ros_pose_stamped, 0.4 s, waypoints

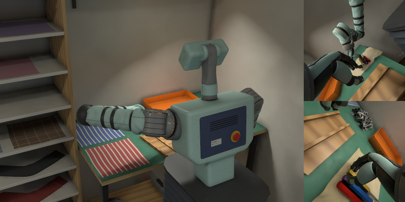R 377 -142 29, -22 -6 -97, 97 6 -22, 23, tips 13 21 104, 18 57 106, 4 57 105. L 375 0 107, -2 -37 -93, 3 93 -37, 30, tips 13 -18 104, 18 -61 106, 4 -61 105. Base. Camera -899 811 1013, 78 -44 -44, -49 -87 2
right_pose: {position: {x: 0.3773, y: -0.1417, z: 0.0292}, orientation: {x: -0.680, y: -0.724, z: 0.098, w: 0.059}}
right_gripper: {position: 0.0231}
right_thumb: {thumb_x: 0.0129, thumb_y: 0.0214, thumb_z: 0.1040}
right_index: {index_x: 0.0180, index_y: 0.0575, index_z: 0.1056}
right_middle: {middle_x: 0.0036, middle_y: 0.0567, middle_z: 0.1049}
left_pose: {position: {x: 0.3749, y: 0.0002, z: 0.1068}, orientation: {x: -0.015, y: -0.982, z: 0.189, w: 0.005}}
left_gripper: {position: 0.0299}
left_thumb: {thumb_x: 0.0128, thumb_y: -0.0182, thumb_z: 0.1044}
left_index: {index_x: 0.0178, index_y: -0.0607, index_z: 0.1055}
left_middle: {middle_x: 0.0035, middle_y: -0.0606, middle_z: 0.1052}
base: {forward: 0.0000, left: 0.0000, turn_left: 0.000}

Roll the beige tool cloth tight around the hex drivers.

right_pose: {position: {x: 0.3780, y: -0.1412, z: 0.0428}, orientation: {x: -0.680, y: -0.725, z: 0.092, w: 0.057}}
right_gripper: {position: 0.0229}
right_thumb: {thumb_x: 0.0129, thumb_y: 0.0213, thumb_z: 0.1040}
right_index: {index_x: 0.0179, index_y: 0.0574, index_z: 0.1056}
left_thumb: {thumb_x: 0.0127, thumb_y: -0.0174, thumb_z: 0.1045}
left_index: {index_x: 0.0175, index_y: -0.0615, index_z: 0.1057}
left_middle: {middle_x: 0.0035, middle_y: -0.0613, middle_z: 0.1044}
